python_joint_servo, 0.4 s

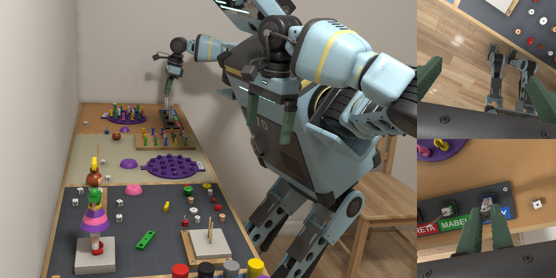R joints 121 138 -88 101 94 -81 -20, 109 -720 104, 20 -6 -98, -30 -95 0, 13. L joints 156 60 -88 132 126 -102 76, 321 244 280, 0 0 -100, 0 -100 0, 110. Torso joints 366. Base. Camera 892 926 576, -49 -80 -35, -86 50 8
right.servo_j([2.105, 2.415, -1.539, 1.760, 1.642, -1.413, -0.353])
right.gripper.move(0.013)
left.servo_j([2.719, 1.055, -1.536, 2.308, 2.198, -1.774, 1.327])
left.gripper.move(0.110)
torso.move(0.366)
base.move(0.000, 0.000, 0.000)

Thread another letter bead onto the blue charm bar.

right.servo_j([2.129, 2.416, -1.566, 1.761, 1.622, -1.406, -0.354])
right.gripper.move(0.007)
